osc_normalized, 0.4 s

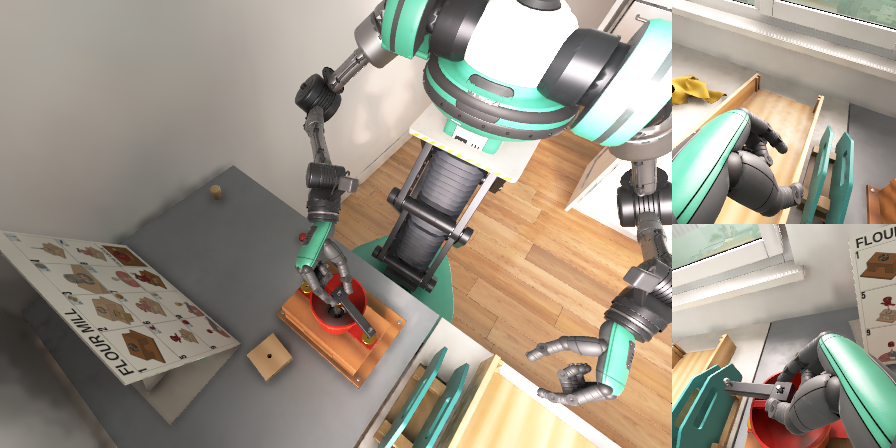R 522 -28 203, 17 79 -59, 97 -23 -2, 11, tips 18 28 124, 15 63 126, 7 45 63, -10 43 56, -22 42 51. L 441 314 221, 40 -58 -70, -82 -57 0, 24, tips 15 -20 124, 15 -74 125, 6 -43 74, -10 -40 66, -22 -39 60. Base. Camera 733 87 775, -48 -30 -82, -59 81 5

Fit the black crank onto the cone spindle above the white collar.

[0.000, 0.000, 0.000, 0.000, 0.000, 0.000, 0.62, -0.002, -0.040, 0.002, -0.001, 0.040, 0.003, 0.000, -0.001, 0.012, 0.001, -0.004, 0.006, 0.000, 0.000, 0.000, 0.000, 0.000, 0.000, 0.000, 0.000, 0.000, 0.50, 0.000, 0.000, 0.000, 0.000, 0.000, 0.000, 0.000, 0.000, 0.000, 0.000, 0.000, 0.000, 0.000, 0.000, 0.000, 0.000, 0.000, 0.000]
